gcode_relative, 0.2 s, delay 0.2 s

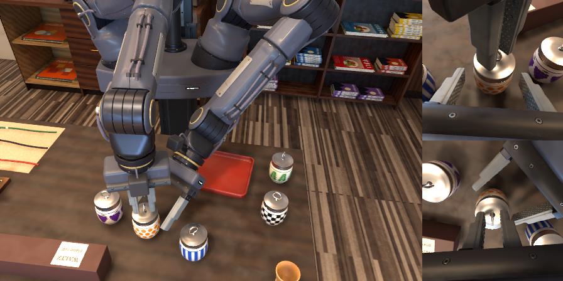R 617 -42 865, -1 0 -100, -14 99 0, 20. L 605 -30 823, 62 -55 -56, -67 -74 0, 75. Camera 1036 54 1371, -77 6 -63, 6 100 3

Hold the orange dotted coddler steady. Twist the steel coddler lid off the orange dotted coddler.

T1 G91 G1 X0.2 Y-0.3 Z-0.7
T2 G91 G1 X1.1 Y-1.2 Z-0.3 A0.0 B0.1 C-0.1 S34.7
